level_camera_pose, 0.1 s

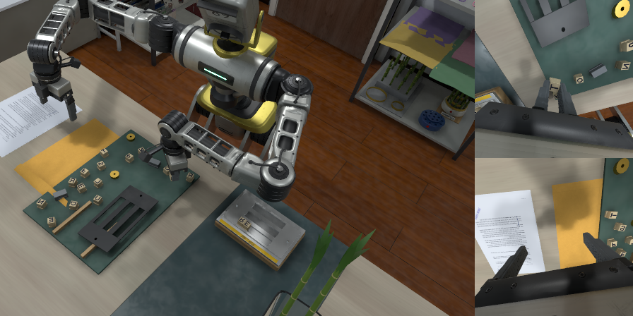R -431 954 928, 0 100 0, 86 0 -52, 110. L -61 985 735, 1 100 2, -35 -2 94, 17. Base. Camera 1075, 10 77 63, 99 -13 0
R392739482500600500586500448110 L485746434501600502465498594017 B500500500

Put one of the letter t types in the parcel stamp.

L498746426504600505487496599013
